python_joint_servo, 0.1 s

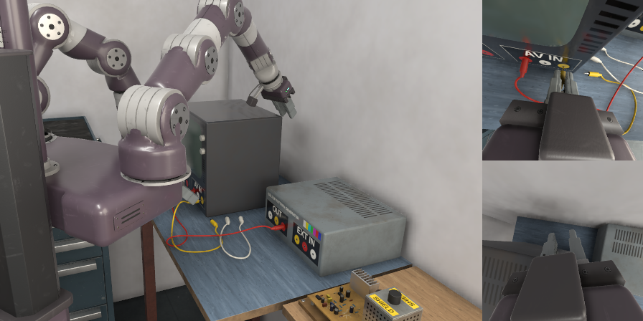R joints -5 55 -9 77 146 -25 -131, 709 -187 302, 60 -19 -78, -30 -95 0, 27. L joints -19 25 79 70 -20 -40 3, 447 2 58, 56 -43 -70, -60 -80 1, 11. Torso joints 788. Base. Camera -514 -676 585, 83 44 -33, 48 -88 3
right.servo_j([-0.085, 0.953, -0.165, 1.338, 2.546, -0.440, -2.286])
right.gripper.move(0.027)
left.servo_j([-0.338, 0.443, 1.373, 1.225, -0.347, -0.695, 0.058])
left.gripper.move(0.011)
torso.move(0.788)
base.move(0.000, 0.000, 0.000)

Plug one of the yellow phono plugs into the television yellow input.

right.servo_j([-0.085, 0.954, -0.165, 1.336, 2.547, -0.440, -2.287])
left.servo_j([-0.339, 0.448, 1.369, 1.219, -0.350, -0.692, 0.061])
left.gripper.move(0.000)
